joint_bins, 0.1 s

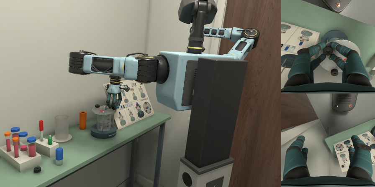R joints -2 125 24 115 -50 92 124, 367 -301 411, 0 0 -100, 0 100 0, 112, tips 19 -66 131, 19 66 131, -19 66 131, -19 -66 131. L joints 90 53 -99 112 -93 81 -171, 438 192 167, 0 0 -100, -64 77 0, 10, tips 19 14 131, 19 -13 131, -19 -13 131, -19 13 131. Torso joints 770. Base. Camera -627 680 546, 82 -51 -24, -51 -86 8

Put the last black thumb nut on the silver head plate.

128 128 128 128 128 128 128 255 128 128 128 128 128 128 128 128 128 128 128 128 137 130 129 130 136 133 131 73 128 133 128 128 123 128 128 122 128 128 134 128 128 128 128 128
